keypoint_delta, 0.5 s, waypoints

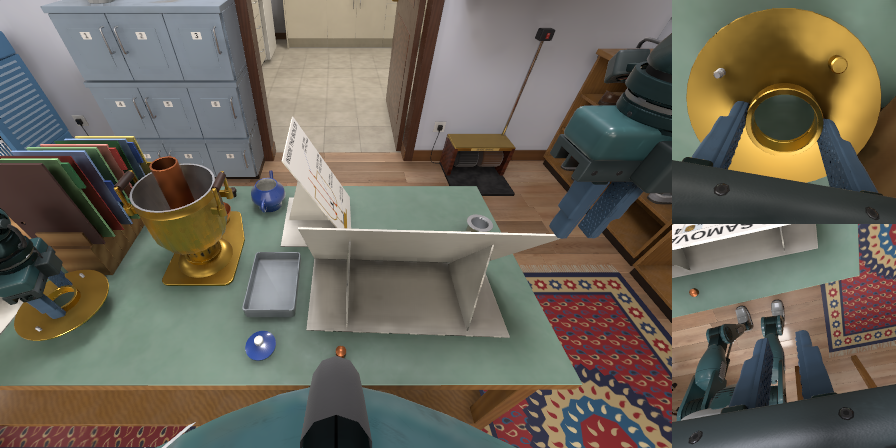R 259 229 231, 0 100 0, 100 0 1, 22. L -560 542 335, -1 100 1, -38 -1 92, 61. Base. Head 0 45. Camera 609, 0 70 71, 100 0 0

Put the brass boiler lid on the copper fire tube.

L571331477542501496462500504 B500500500 E501500
